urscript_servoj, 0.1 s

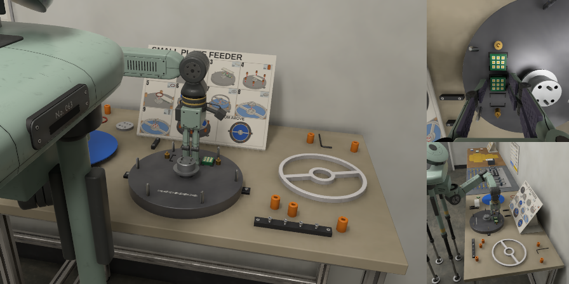R joints -31 110 80 117 68 90 3, 582 -213 54, 0 0 -100, -100 0 0, 42. Torso joints 603. Base. Camera -379 -414 589, 88 13 -45, 17 -98 4
servoj([-0.5452, 1.9156, 1.3951, 2.0373, 1.1841, 1.5659, 0.0503])
rq_move(165)
set_torso([0.603])
set_base([0.000, 0.000, 0.0000])

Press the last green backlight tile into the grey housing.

servoj([-0.5452, 1.9191, 1.3893, 2.0338, 1.1783, 1.5707, 0.0517])
set_base([0.000, 0.000, 0.0001])
